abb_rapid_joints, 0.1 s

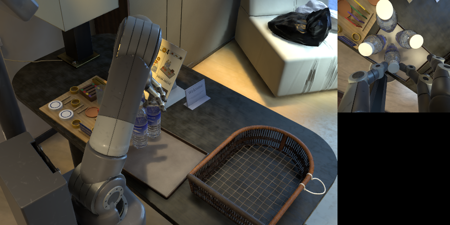R joints -9 26 42 107 -41 65 86, 439 338 1000, 3 -3 -100, 74 -68 4, 25, tips 0 -26 176, 30 95 176, 0 22 178, -30 95 176. Torso joints 749. Base. Camera -201 -585 1934, 49 57 -66, 77 -64 2
MoveAbsJ [-9.1,25.6,41.6,107.1,-41.1,65.3,86.3], vmax, fine, tool0;
g_MoveTo 24.6;
Set_thumb [0.0,-26.0,175.7];
Set_index [30.3,94.6,175.7];
Set_middle [0.0,21.9,177.9];
Set_ring [-30.3,94.7,175.7];
Set_torso [749.3];
Set_base [0.0,0.0,0.0];

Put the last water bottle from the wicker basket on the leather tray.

MoveAbsJ [-9.1,25.5,41.6,107.3,-41.0,64.9,86.4], vmax, fine, tool0;
g_MoveTo 26.3;
Set_thumb [0.0,-27.7,175.7];
Set_index [30.3,95.4,176.0];
Set_middle [0.0,23.6,178.0];
Set_ring [-30.3,95.0,176.0];
